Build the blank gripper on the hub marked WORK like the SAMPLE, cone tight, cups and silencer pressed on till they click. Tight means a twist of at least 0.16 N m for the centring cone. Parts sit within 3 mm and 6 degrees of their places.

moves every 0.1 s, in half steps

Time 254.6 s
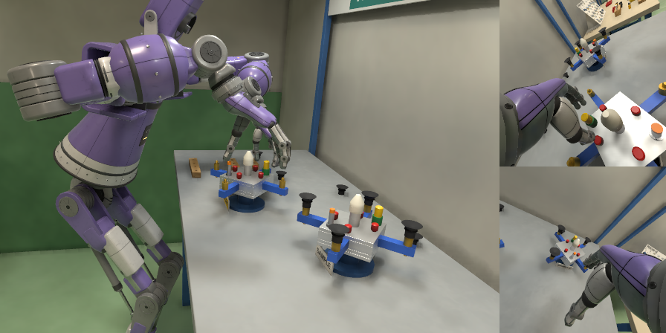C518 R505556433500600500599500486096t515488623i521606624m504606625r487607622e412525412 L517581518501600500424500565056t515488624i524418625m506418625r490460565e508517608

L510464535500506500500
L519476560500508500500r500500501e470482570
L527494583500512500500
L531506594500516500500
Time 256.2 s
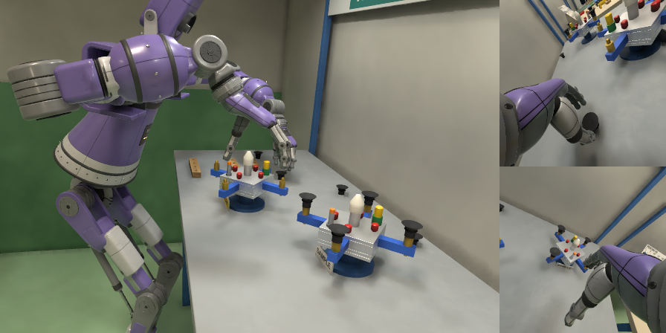C518 R505556433500600500599500486096t515488623i521606624m504606625r487607622e412524412 L537605577500600500448500586056t515489624i524418625m506418625r490460566e479529649

L500512500
hold
hold
hold
Lt500503501i499496501m499506498
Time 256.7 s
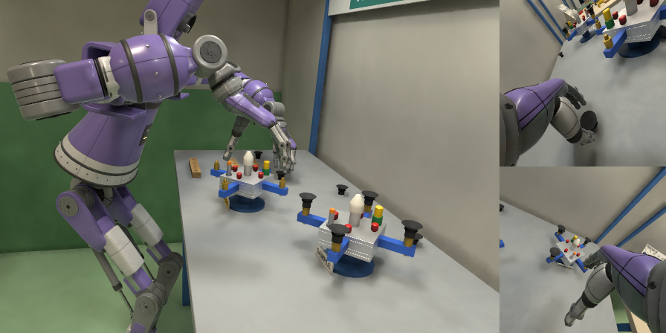C518 R505556433500600500599500486096t515488623i521606624m504606625r487607622e412524412 L537606577500600501449500586056t515489624i524417625m506418625r490460566e479530649

Lt500511501i496488501m499522488
Lt500518500i494482500m499534470
Lt500519498i493483498m500529458
Li495490497m501515468
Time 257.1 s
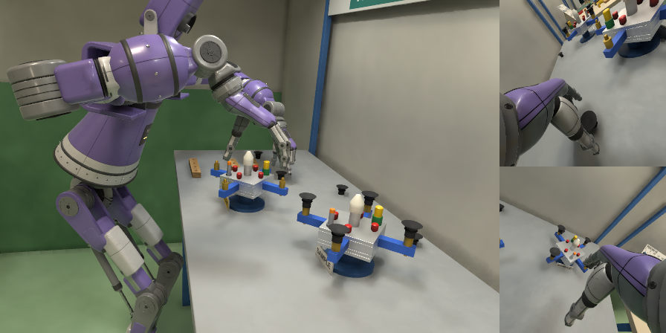C518 R505556433500600500599500487096t515488623i521606624m504606625r487607622e412524412 L537606577500600501449500586068t515509624i517397625m505455586r490460566e479530649

hold
Lm501501494
Lm500500495
hold
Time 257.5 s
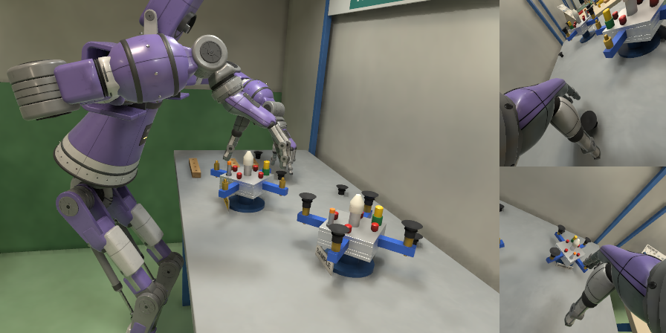C518 R505556433500600500599500487096t515488623i521606624m504606625r487607622e412524412 L537606577500600501449500586071t515512623i515394623m506457575r490460566e479530649

L500504500t500492501i500511502
L500512500t500486501i500516502
L500522500t500485501i500516501
L500532500t500488500i500512500e511506492
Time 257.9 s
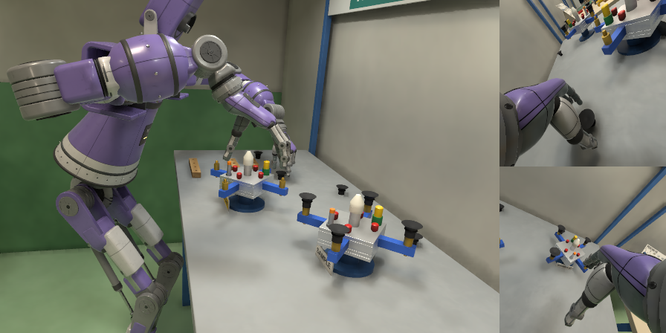C518 R505556433500600500599500486096t515488623i521606624m504606625r487607622e412524412 L537609577500600501449499586048t515497624i515412625m506457574r490460566e480531648

L502532500498500500500t500498500i500501500e511506492
L502526500t500493500i500506500m500500499r500500499
L500518500t500495500i500503500m500499500
L498510500t500496500m500500501
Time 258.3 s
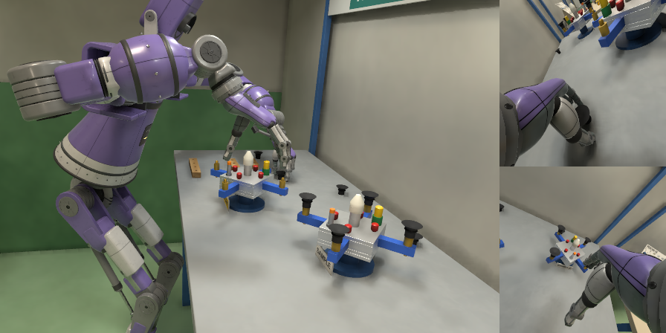C518 R505556433500600500599500486096t515488623i521606624m504606625r487607622e412525412 L537615577500600500449500586038t515490624i515417625m506456574r490460566e482532647

L500504500t500498500i500503500m500500501
Lt500493500i500509500m500500498r500500499
Lt500501500i500501500m500500499r500500501
Lt500499500i500502500r500500501
Lt500496500i500505500m500500501
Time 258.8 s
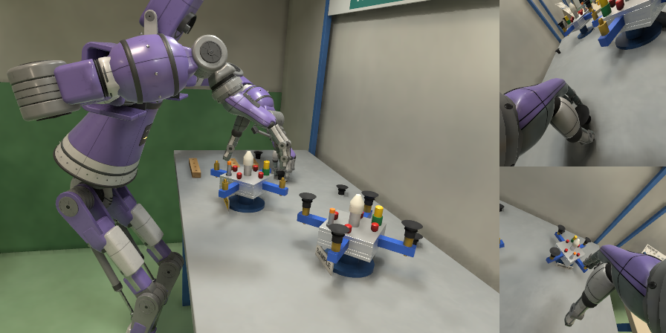C518 R505556433500600500599500486096t515488623i521606624m504606625r487607622e412525412 L537615577500600500449500586034t515488625i515422626m506456573r490460566e482532647

Lt500496500i500505500
Lt500495500i500505500
Lt500496500i500506500
Lt500496500
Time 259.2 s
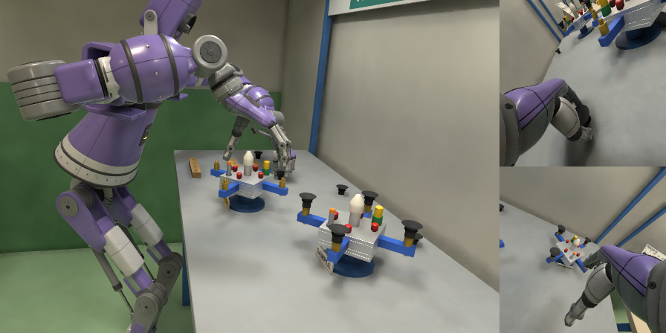C518 R505556433500600500599500486096t515488623i521606624m504606625r487607622e412525412 L537615577500600500449500586025t515482625i515427626m506456574r490460566e482532647

Lt500495500i500506500
Lt500495500i500506500
Lt500495500i500506500
Lt500495500i500507500
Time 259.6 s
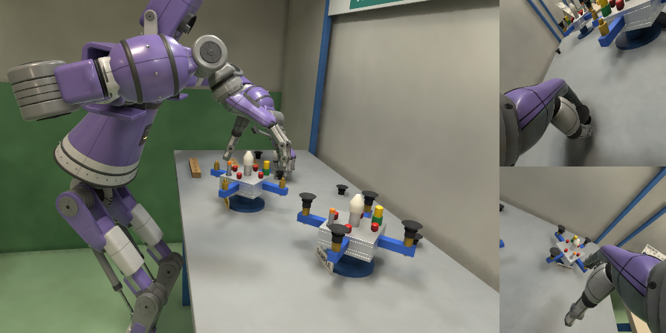C518 R505556433500600500599500486096t515488623i521606624m504606625r487607622e412525412 L537615577500600500449500586017t515476625i515434626m506456574r490460566e482532647

Lt500495500i500507500
Lt500495500i501508500
Lt500494499i501508498r500500499
Lt501487496i502514495m500500497r500500497
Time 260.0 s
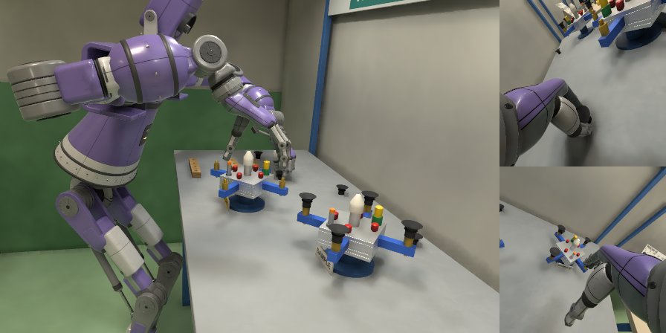C518 R505556433500600500599500486096t515488623i521606624m504606625r487607622e412525412 L537614577500600500449500586013t515475625i515437627m506456574r490460566e482532647

Lt502480494i503518492
Li503516494m500500497r500500497
Lt501485496m500500497r500500497
Lm500500497
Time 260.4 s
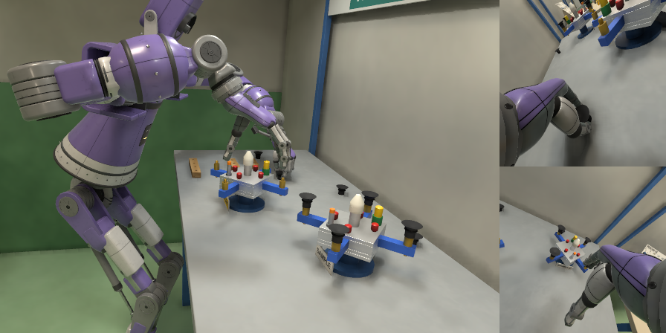C518 R505556433500600500599500486096t515488623i521606624m504606625r487607622e412525412 L537615577500600500449500586008t516471623i516439625m506456570r490460562e482532647

Lm500500497r500500497
hold
L500496500m500500497r500499497
L500486500
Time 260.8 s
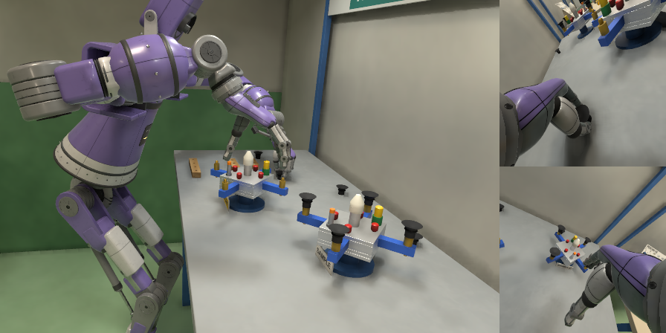C518 R505556433500600500599500486096t515488623i521606624m504606625r487607622e412525412 L537615577500600500449500586008t515471623i516439625m506456567r490460559e482532647

L499470494m500500497r500499498
L493450483500502498500
L486434468m500499498r500499499
L477422451500502500500
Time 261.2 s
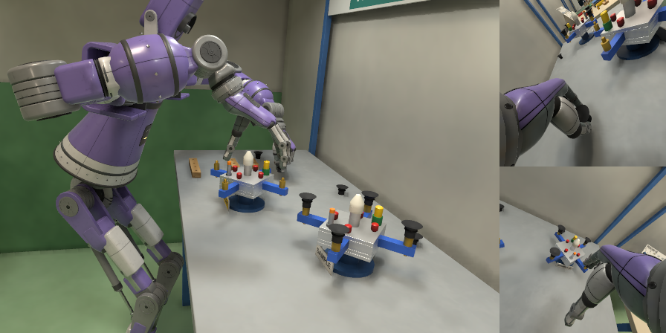C518 R505556433500600500599500487096t515488623i521606624m504606625r487607622e412525412 L535605574501600500449501586009t515471623i516439625m506456564r490458557e480529648

L473418438500504502500e514464489
L467418427
L466428423500504500500
L463430417500504500500
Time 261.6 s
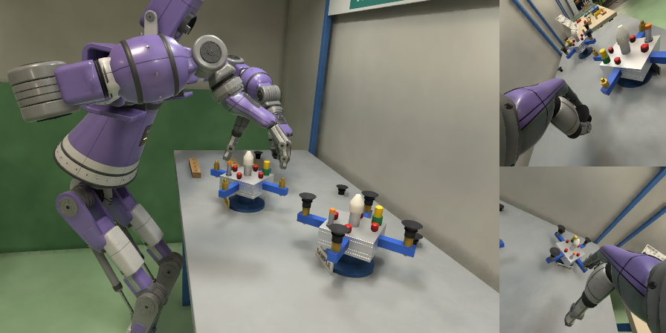C518 R505556433500600500599500486096t515488623i521606624m504606625r487607622e412525412 L529588559501600500451500587009t515471623i516439625m506455563r490458556e484522645

L463440417500504500500
L463454421500504500500
L470476434e535476459
L479500453498502500500
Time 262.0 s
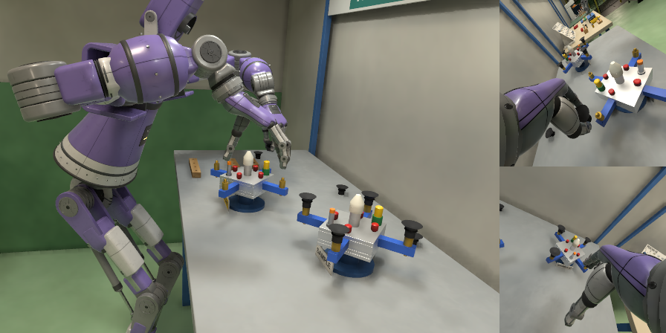C518 R505556433500600500599500486096t515488623i521606624m504606625r487607622e412525412 L522578543501600500453500588009t515471623i516439625m506455563r490458556e492517636

L487520472498502500500t503486496m500500499r500499499
L494528489
L500522498
L500514500
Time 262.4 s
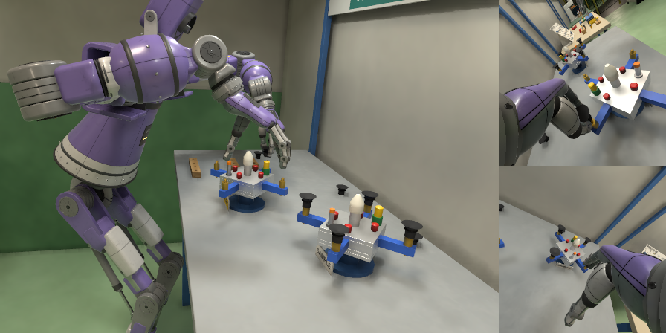C518 R505556433500600500599500487096t515488623i521606624m504606625r487607622e412525412 L520583539501600500454501589009t517471623i516439625m506455562r490457555e495518633

hold
hold
hold
L502500502
L504500501
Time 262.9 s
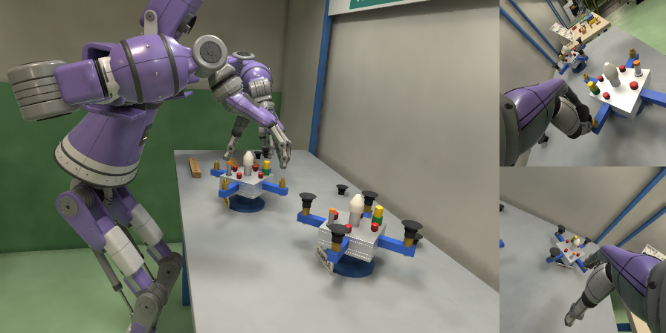C518 R505556433500600500599500486096t515488623i521606624m504606625r487607622e412525412 L520583539501600499454501589009t517471623i516439625m506455562r490457555e495519633

L504502501
L500506500
L500508500
L500508500t501486497
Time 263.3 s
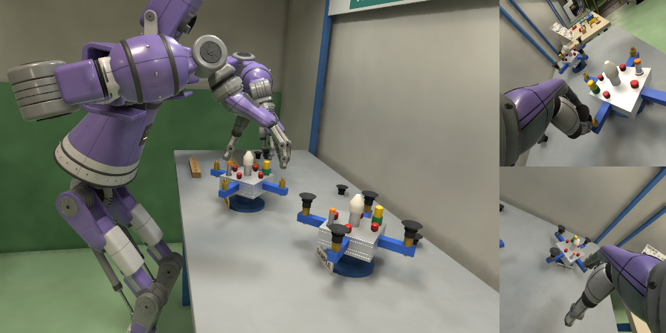C518 R505556433500600500599500486096t515488623i521606624m504606625r487607622e412525412 L520584539501600499454501589009t517471623i516439625m506455562r490457555e495519633

L500508500
L500508500
L498508498
L498508498
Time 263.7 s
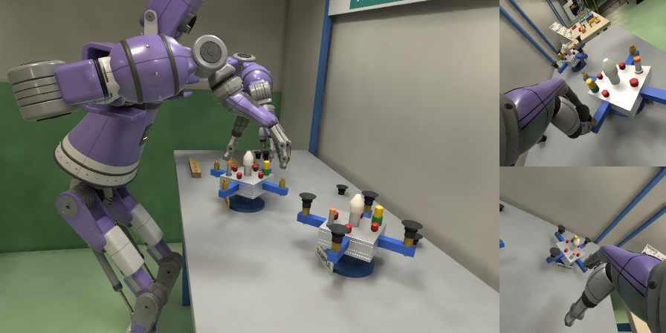C518 R505556433500600500599500486096t515488623i521606624m504606625r487607622e412525412 L520586539501600499454501589009t517471623i516439625m506455562r490457555e495520633

L500508498
L500506500
L500506500
L500508500
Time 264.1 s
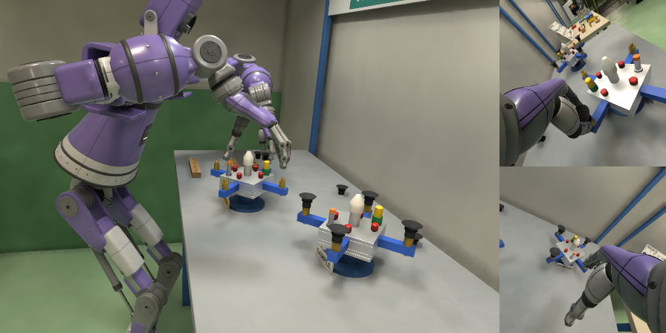C518 R505556433500600500599500486096t515488623i521606624m504606625r487607622e412525412 L520587539501600500454501589009t516471623i516439625m506455562r490457555e496521633

L500508500
L500508500
hold
L500500500
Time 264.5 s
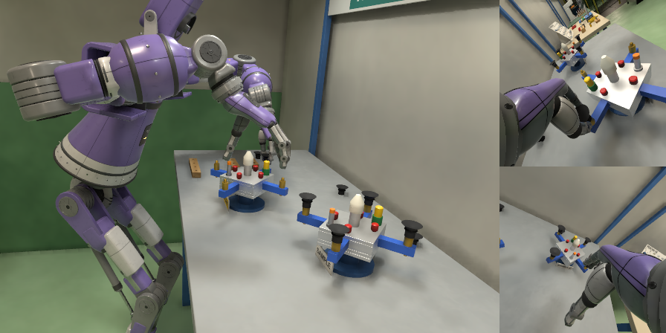C518 R505556433500600500599500487096t515488623i521606624m504606625r487607622e412525412 L520588539501600499454501589009t516471623i516440625m506455562r490457555e496522632

hold
hold
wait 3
Lt501486497i502515495
Lt500493499i500507498
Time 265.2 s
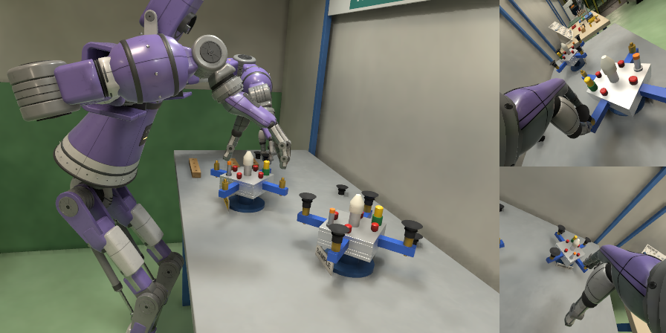C518 R505556433500600500599500486096t515488623i521606624m504606625r487607622e412525412 L520588539501600499454501589009t516471624i516439625m506455562r490457555e496522632

Lt500500499i500500501
Lt500501500i500499500
Lt500501500i500499500
Lt500501500i500499499
Lt500502500i500497500
Lt500510501i500487500m500500502r500502504
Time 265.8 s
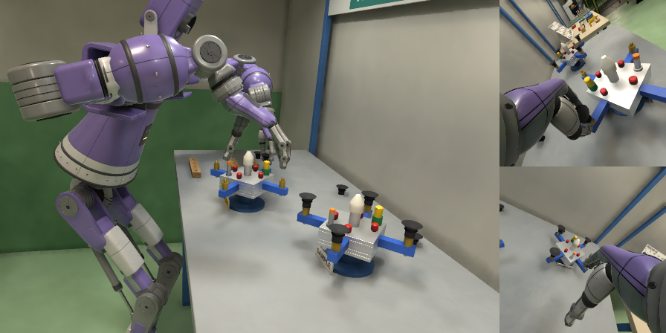C518 R505556433500600500599500486096t515488623i521606624m504606625r487607622e412525412 L520588539501600500454501589014t516475624i516436625m506455562r490457555e496522632

Lt500516501i500483500m500501507r500503506
Li499486500m500501508r500503507
Lt499505500m500501508r500501506
hold
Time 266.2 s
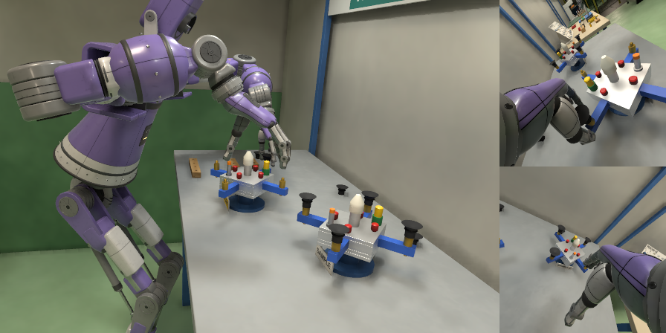C518 R505556433500600500599500486096t515488623i521606624m504606625r487607622e412525412 L520588539501600499454501589037t515489625i515419625m506456571r490460563e496522632

Li500499500m500500503r500499503
hold
Lr500500501
L500494500
L500484500
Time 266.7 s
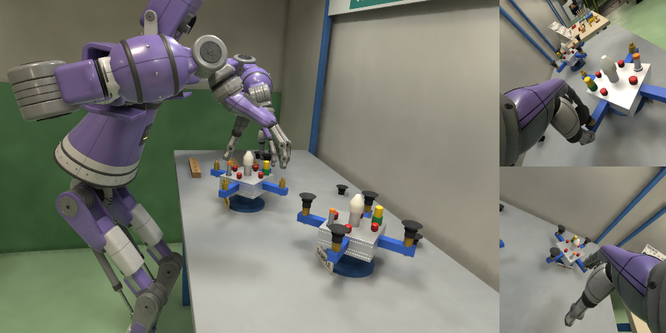C518 R505556433500600500599500486096t515488623i521606624m504606625r487607622e412525412 L520588539501600499454501589036t515488624i515418625m506456574r490460566e496521632

L498466500
L498448502
L499442516500506500500
L499452541502512500500
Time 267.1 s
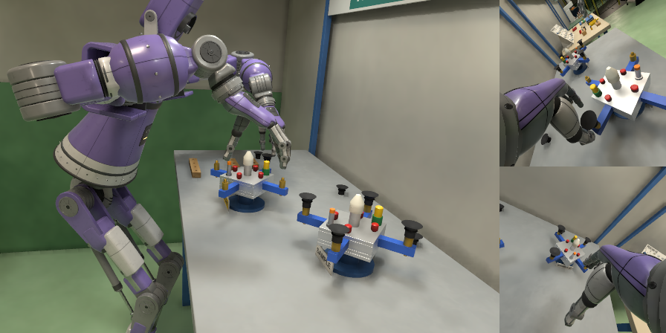C518 R505556433500600500599500486096t515488623i521606624m504606625r487607622e412525412 L520578540501600500456501590036t515488625i515418625m506456574r490460566e493517635

L498464567500518500500
L498480592500524502500
L497496608500530502500
L497508610500532502500e427526558
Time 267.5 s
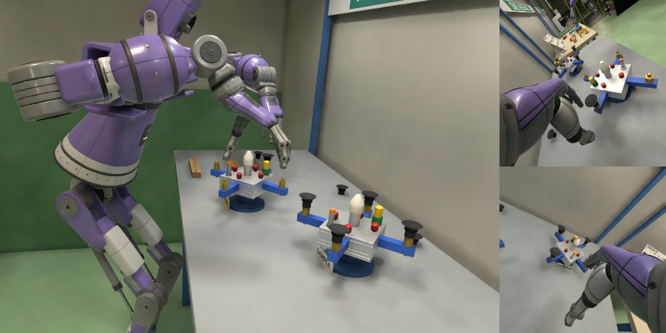C518 R505556433500600500599500487096t515488623i521606624m504606625r487607622e412525412 L519573558501600500471501596036t515488625i515418625m506456574r490460566e480520647

L498518614502532502500e430524549
L497522610502530500500e438520538
L497526610502530502500
L498528612502530502500
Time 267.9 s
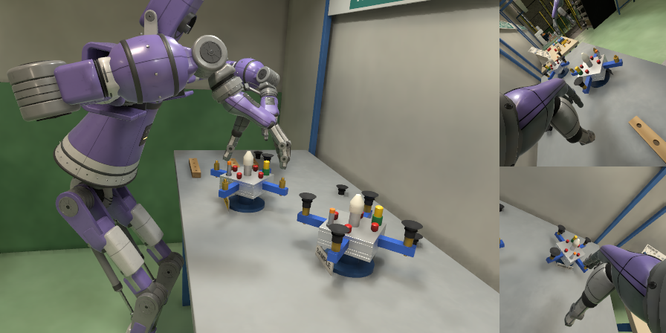C518 R505556433500600500599500487096t515488623i521606624m504606625r487607622e412525412 L519577582501600500494500600036t515488625i515418625m506456574r490460566e466524656

L497532610502530502500
L497536610502530502500
L497538608502530502500
L497540608502530502500
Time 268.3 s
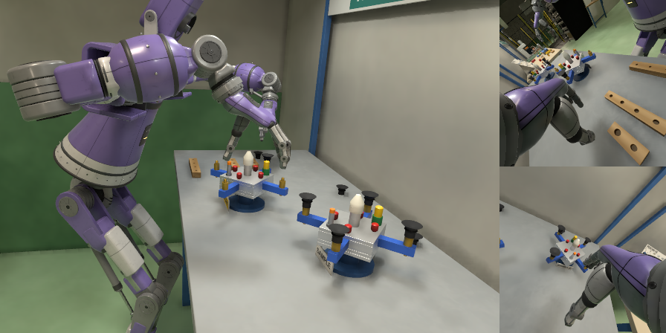C518 R505556433500600500599500486096t515488623i521606624m504606625r487607622e412525412 L518584605501600499515500599036t515488625i515418625m506456574r490460566e460527659

L497542608502528502500
L497544606502528500500
L498548602502528500500
L498554600504528501500
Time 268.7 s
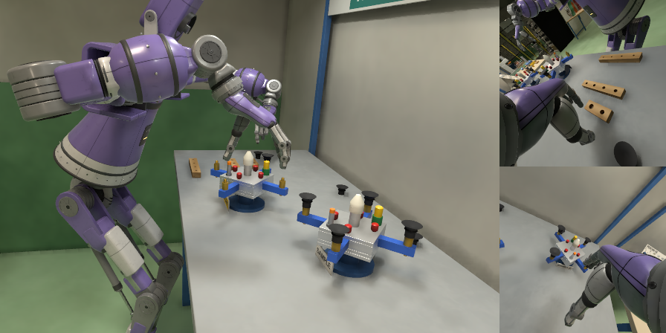C518 R505556433500600500599500487096t515488623i521606624m504606625r487607622e412525412 L518593627501600499536501593036t515488625i515418625m506456574r490460566e460529659

L497556588504524501500e529502491
L498554569504518501500
L500544545504512501500
L498536523
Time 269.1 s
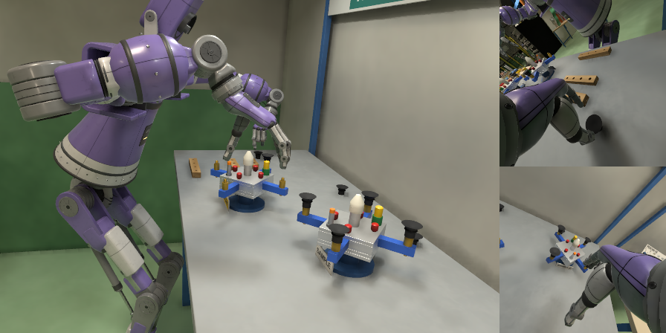C518 R505556433500600500599500486096t515488623i521606624m504606625r487607622e412525412 L517603642500600500548500588036t515488625i515418625m506456574r490460566e465530657

L499522508502502500500
hold
hold
L500502500
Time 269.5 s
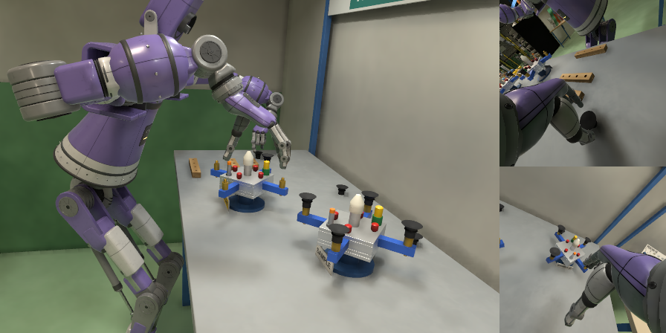C518 R505556433500600500599500486096t515488623i521606624m504606625r487607622e412525412 L517606643500600500549500587036t515488625i515418625m506456574r490460566e466531656

L500510500
L500518500
L500528500
L502534500
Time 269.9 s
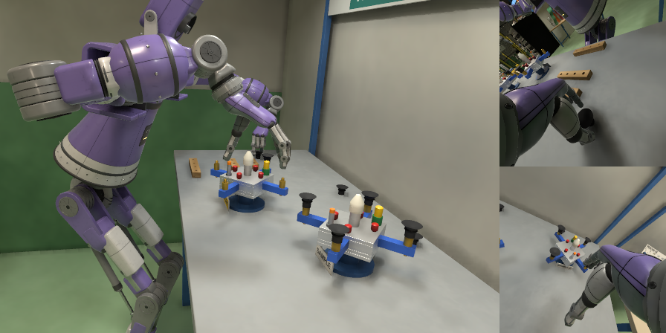C518 R505556433500600500599500486096t515488623i521606624m504606625r487607622e412525412 L517610643500600500549499587036t515488625i515418625m506456574r490460566e467532656

L502530500
L500522502
L500512500
hold
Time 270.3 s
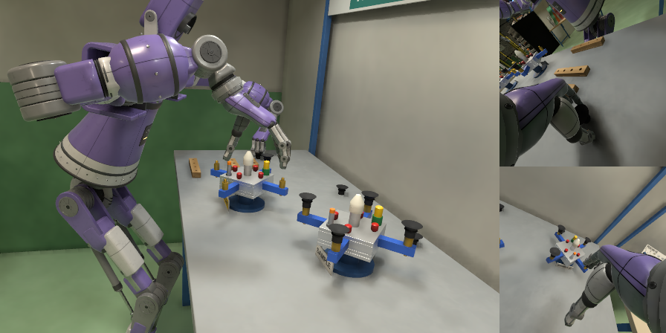C518 R505556433500600500599500487096t515488623i521606624m504606625r487607622e412525412 L517615643500600500549500587036t515488625i515418625m506456574r490460566e469533655

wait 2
Lt500495500i500505500
hold
Li500505500
Lt500496500i500505500
Lt500496500i500505500
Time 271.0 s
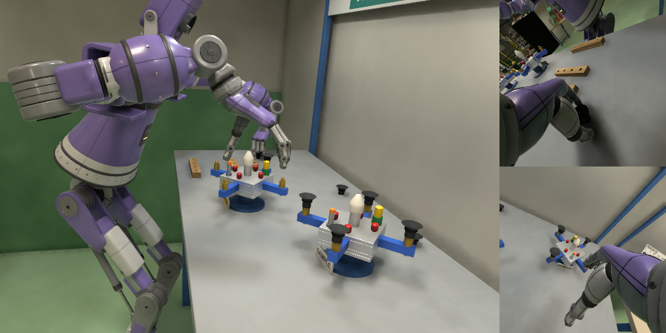C518 R505556433500600500599500486096t515488623i521606624m504606625r487607622e412525412 L517615643500600500549500587028t515483625i515424625m506456574r490460566e469533655

Lt500496500i500505500
Lt500496500i500505500
Lt500496500i500505500
Lt500495500i500506500
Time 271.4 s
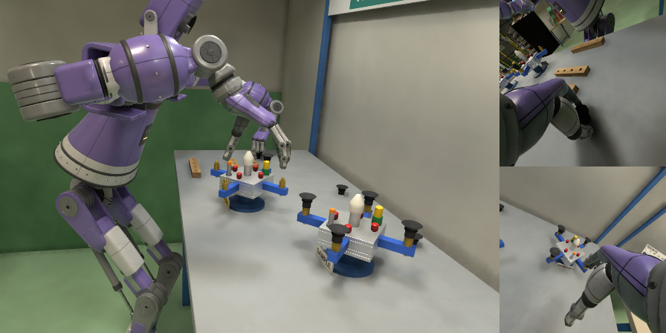C518 R505556433500600500599500486096t515488623i521606624m504606625r487607622e412525412 L517615643500600500549500587020t515478625i515429626m506456574r490460566e469533655

Lt500495500i500506500
Lt500495500i500506500
Lt500495500i500506500
Lt500495500i500506500
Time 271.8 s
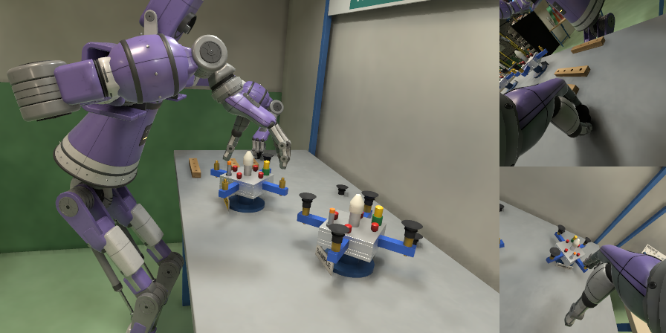C518 R505556433500600500599500486096t515488623i521606624m504606625r487607622e412525412 L517615643500600500549500587013t515473625i515435626m506456574r490460566e469533655

Lt500496499i500506498
Lt501489497i502512496m500500498r500500497
Lt502483494i503517494m500500497
Lt501483495m500500497r500500497
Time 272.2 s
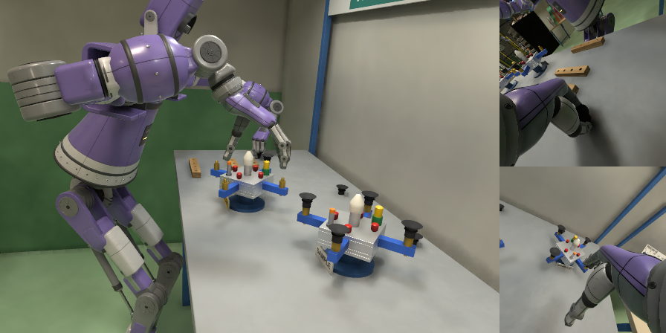C518 R505556433500600500599500486096t515488623i521606624m504606625r487607622e412525412 L517615643500600500549500587008t516470624i516438625m506456572r490460564e469533655

Lm500500497r500500497
Lm500500497
Lt501486496m500500497r500500497
L500496500
